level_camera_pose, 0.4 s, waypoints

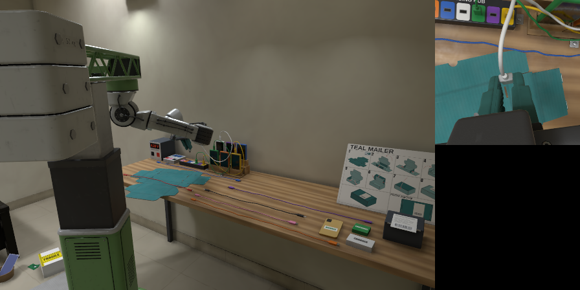R -192 446 1728, 29 91 29, 91 -18 -37, 15. Base. Camera 626, -1 25 97, 100 3 0
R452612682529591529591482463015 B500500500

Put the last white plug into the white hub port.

R450622711535581547584495446000
